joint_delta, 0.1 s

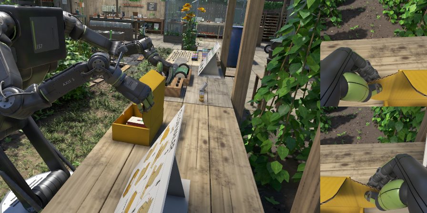R joints 40 25 -24 94 36 -71 54, 618 -142 195, 15 56 -82, 97 -26 1, 0, tips 16 38 125, 21 52 125, 4 53 126, -12 54 122, -27 50 110. L joints 52 42 -49 97 44 -59 75, 609 156 195, 18 -55 -81, -95 -31 0, 0, tips 15 -40 125, 21 -54 125, 5 -55 126, -13 -57 122, -28 -51 109. Torso joints 444. Base. Camera 865 -929 514, -23 90 -37, 96 26 5

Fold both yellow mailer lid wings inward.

R479485496544411467593500t501512496i500496498m500494497r500498499l500500500 L484487504540412440608500t501487495i499505499m500505497r500503499l500500500 B500500500
